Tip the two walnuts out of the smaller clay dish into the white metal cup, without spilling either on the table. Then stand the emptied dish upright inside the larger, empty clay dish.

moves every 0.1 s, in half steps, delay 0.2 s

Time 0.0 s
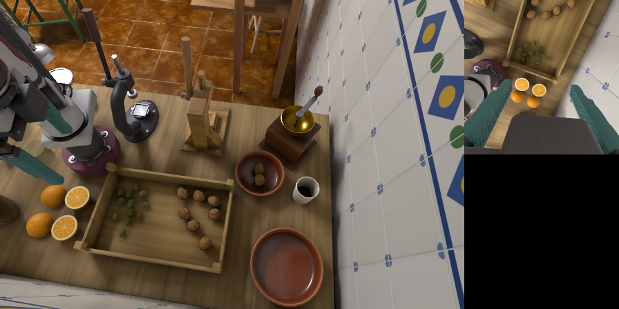C562 R438597300500600500514500401080

hold
R509502505
R520506511498502496500
R541514524498504494500
R566522537496506491500
R583530547497508488500
R590534553496508486500
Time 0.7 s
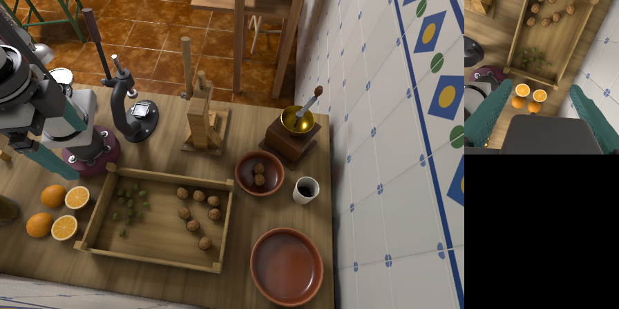C562 R446600305503600498512498401080

R593534554496508485500
R595536553496508485500
R593538554497508484500
R593540554497508484500
R592542552497508484500
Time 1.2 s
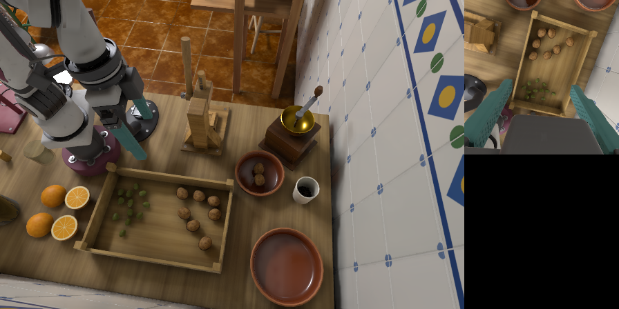C562 R470609318514599493504492400080

R591544550496508485500
R589546551496508485500
R589548551497508484500
R589552549497508484500
R588554547496508485500
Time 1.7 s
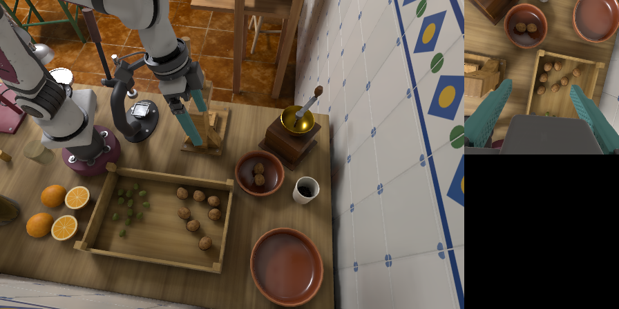C562 R494621332525596487495488401080

R585556546495508483500
R583560545495508483460
R580566544497506484460
R577570541497506484460
R572576536496508485468
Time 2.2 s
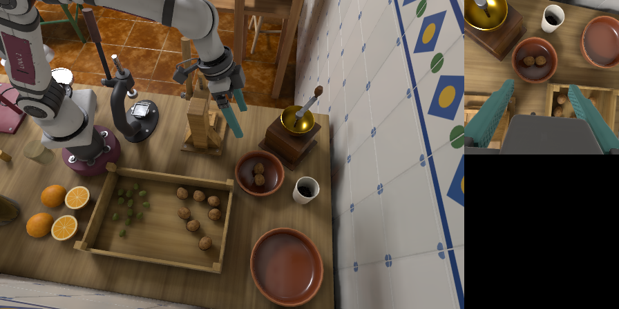C562 R515637344535591481486485402061

R569582533496508485500
R560590528496508485500
R552594524496506485500
R540596518496506485500
R528598510496506486500
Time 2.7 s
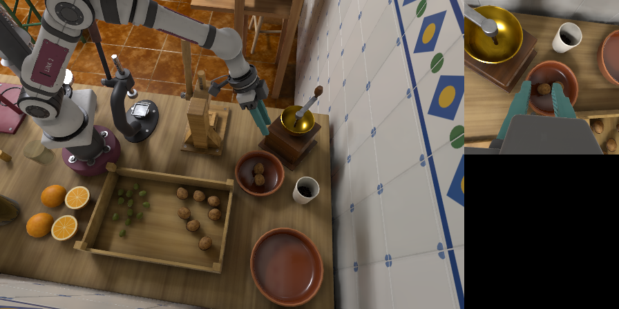C562 R532659352545586474476483404029

R515582504497506488500
R507556501499504492500
R502532499
hold
R498524496499500503500
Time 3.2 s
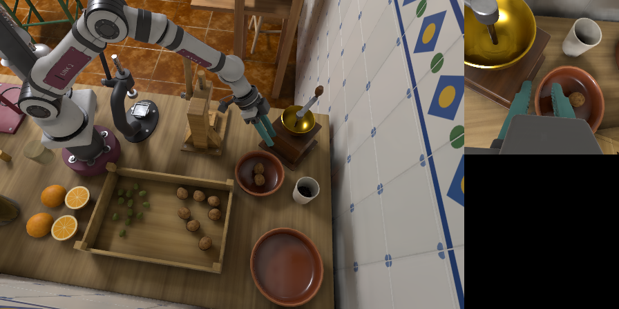C562 R536674354552580470470484406027

hold
hold
R498522496
R497508493
R493496490
R493492483
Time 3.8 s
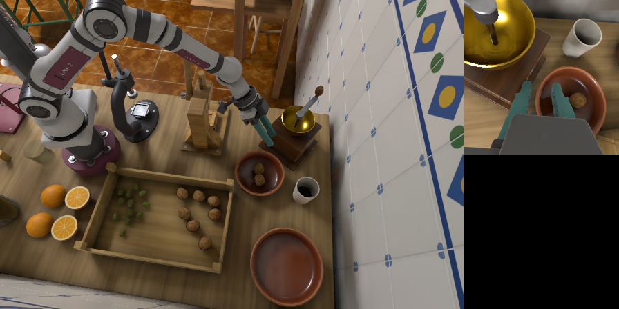C562 R536675354553580471470485406028

R489498481
R491516484
R493534490
R498546494498498501500
R500548500
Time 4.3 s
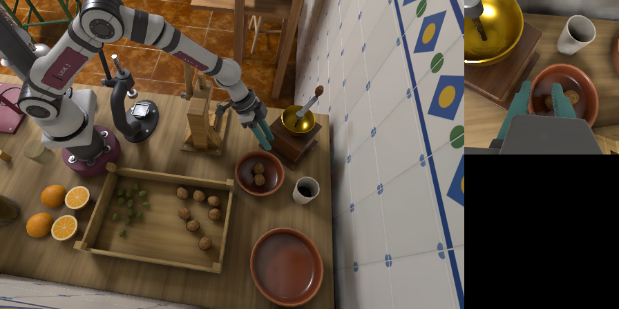C562 R534676350551581470471484406029

R501538502
R501526502
R501514502
hold
hold
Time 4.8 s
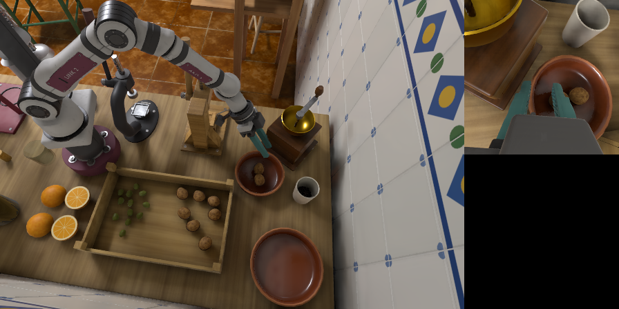C562 R534686350551581470471483406029

hold
R501504502
R503512503
R503524503
R503532503
R501536502
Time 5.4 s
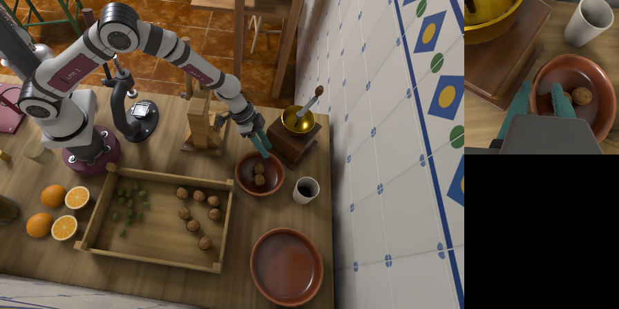C562 R534688351551581470471483406029

R500536500
R499528498
R499518498
hold
hold
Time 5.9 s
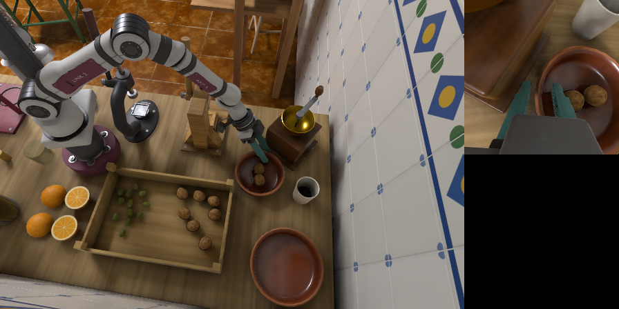C562 R535696351551581470471483406029

R500500500
R500500500500498500472
hold
hold
hold
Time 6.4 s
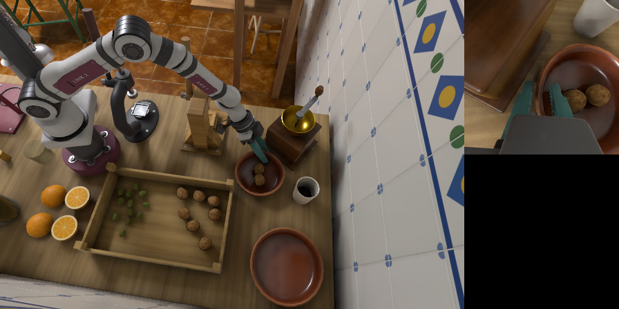C562 R534697351551581470472483406009

hold
hold
R500496500
R500490500
R500474500
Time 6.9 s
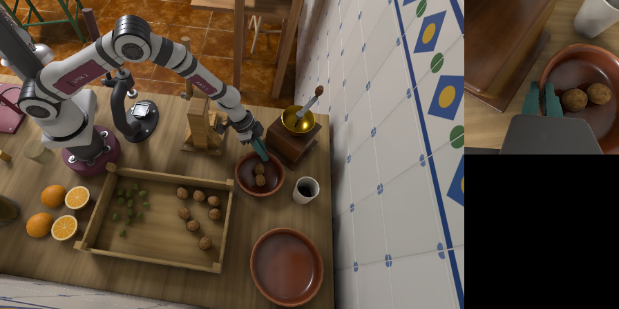C562 R534697351551581471472483405006

R500458500
R500448500
R500446500
R500454500
R500468500
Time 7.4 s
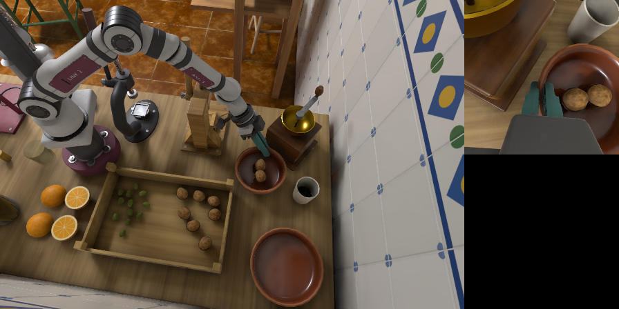C562 R534687351551581471472483405006

R500480500
hold
hold
hold
R499494498499498503500
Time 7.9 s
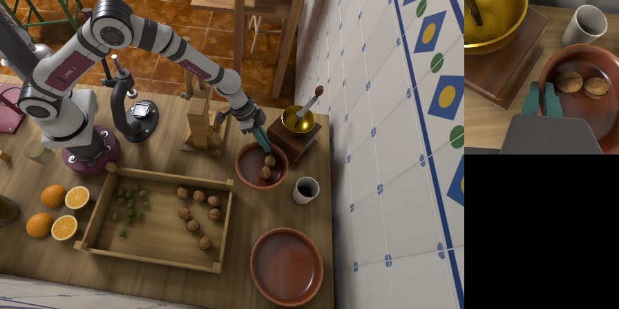C562 R534682351551581471472483405006

R497490497497494508500
R492480497497486514500
R489472496496480521500
R488468492496474526500
R487466490494472527500
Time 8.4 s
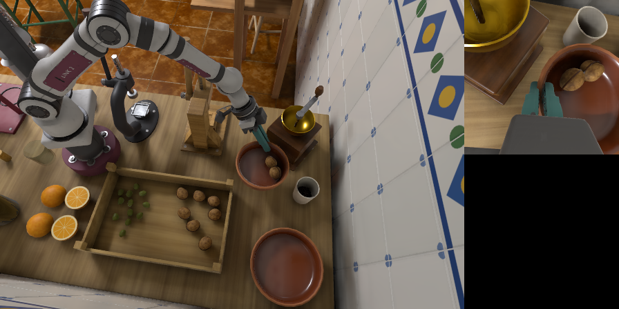C562 R533678350546585474482480404006

R487466486493472525500
R488466483491472524500
R490466478491470524500
R492468475489470524500
R492470471488470523500
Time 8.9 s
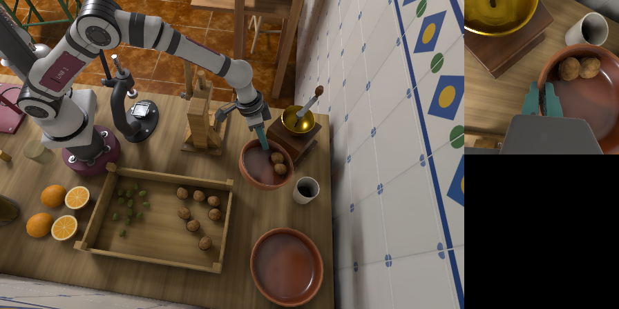C562 R530670346531593479513474404006

R494470466487470521500
R496474460486470519500
R498476455485470520500
R501480452484470518500
R503482451483470516500
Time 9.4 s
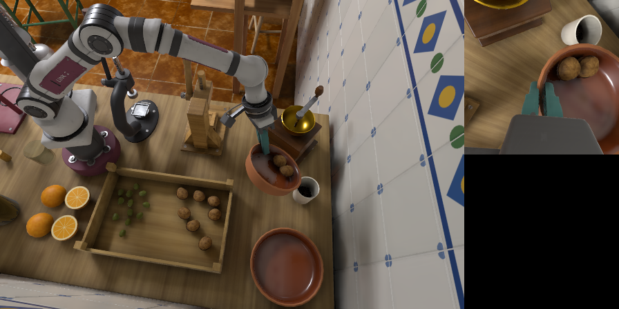C562 R528663337519595476543470415006

R506488447484470513500
R509492446484468513500
R515498444483468512500
R517502445482468510500
R519506444482468508500
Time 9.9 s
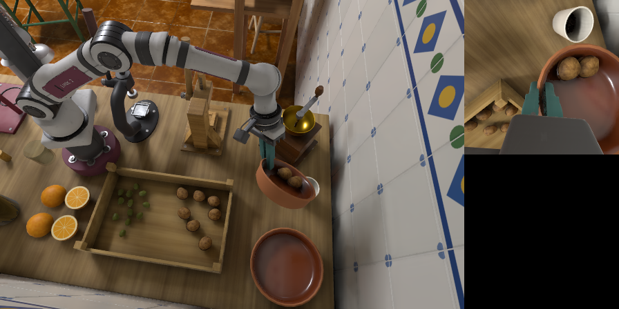C562 R530660323514594468569468436006

R522512445483466507500
R525516448485466504500
R529520446484466503500
R532524449486464502500
R534526453487464501500
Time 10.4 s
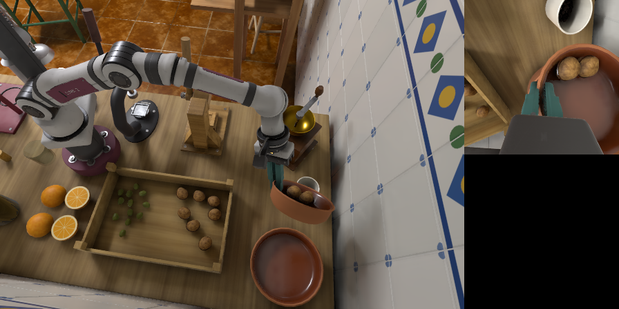C562 R536664308519590460587466465006

R534524462491468499500
R530522469493474499500
R522516480497482497500
R515510489498488496500
hold
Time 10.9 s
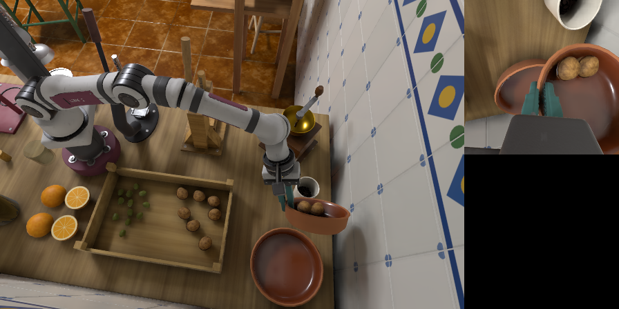C562 R543671299528588461594466491006

R504500498
hold
hold
R504502498494496502500
R507506497489490505500
R513512494482484510500
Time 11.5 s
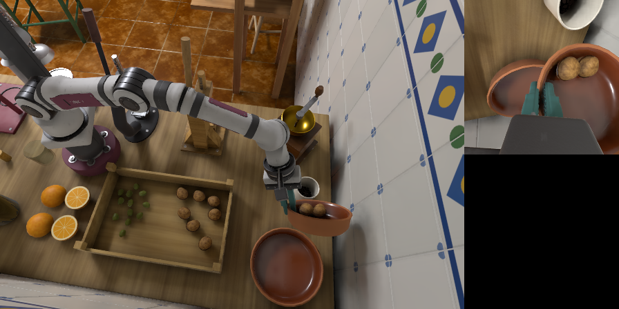C562 R544672298529587460594467495006

R515514494476480515500
R514510498471480515500
R515504504471480513500
R514502512468482512500
R512498517467484510500
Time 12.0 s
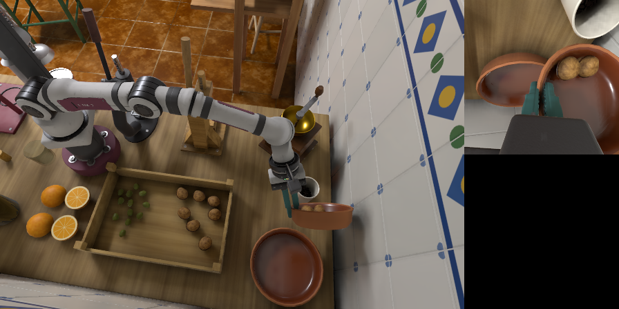C562 R547675298526581447596480517006

R508494518467488505500
R505490517468492503500
R503490518467494499500
R502492519466496497500
R500492520466496497500
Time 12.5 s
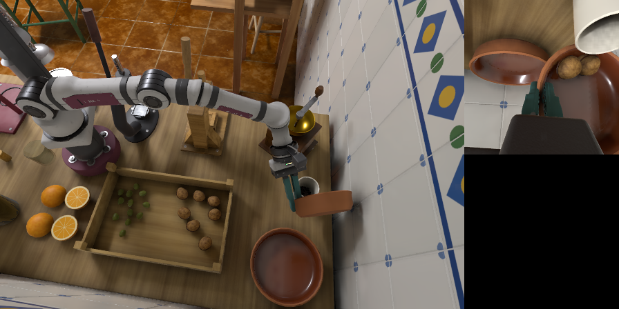C562 R549673302528563428595492530006

R499492518468496496500
R499494518468496496500
R497496519468496496500
R498496516475498498500
R498498512481498497500
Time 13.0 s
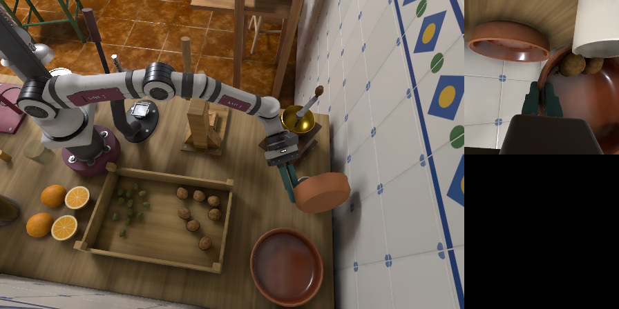C562 R549672307533538413594499535006

R500498504
hold
hold
hold
R498488501
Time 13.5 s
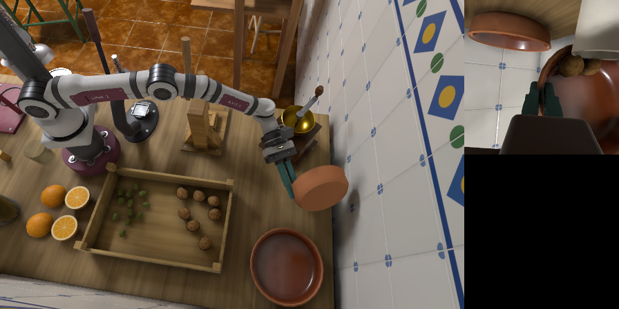C562 R549672308534530411593502536006

R498476501
R497468499
R497466499
R497466499
R496472500
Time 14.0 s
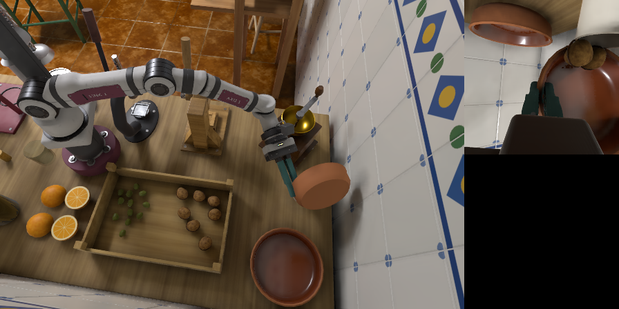C562 R548666308534530411593501536006

R497482499
R500494500
hold
hold
R497498503502502495500
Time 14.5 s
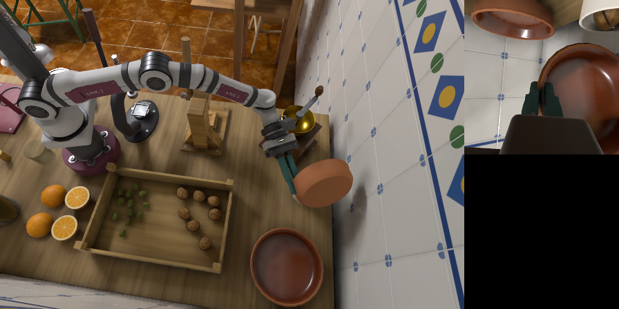C562 R548662308534530411593501536006

R492494506505506491500
R483490507513512484500
R479488507517518479500
R474488505520520476500
R475486502521520473500
